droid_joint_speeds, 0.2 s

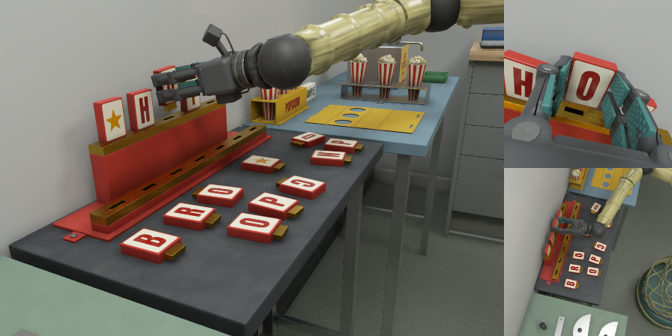R joints 87 12 82 96 6 73 91, 889 219 175, 96 18 -21, 20 -98 6, 49. Torso joints 604. Camera 254 782 320, 59 -73 -35, -78 -62 -2

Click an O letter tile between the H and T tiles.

[-0.10, 0.01, 0.05, -0.03, -0.19, -0.01, 0.26, 0.65, 0.000]
